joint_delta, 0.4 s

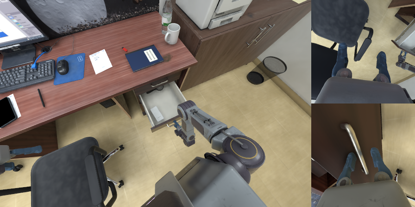R joints 59 9 6 99 0 93 89, 243 -256 436, 80 -15 -58, -57 11 -81, 36. L joints 152 6 -20 84 -12 -67 -10, 432 346 884, 0 0 -100, 0 -100 0, 72. Torso joints 253. Base. Camera 206 -33 1271, 31 -22 -93, -58 -81 0

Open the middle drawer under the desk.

R522502496567500528500500 L500500500501500501500500 B500500500
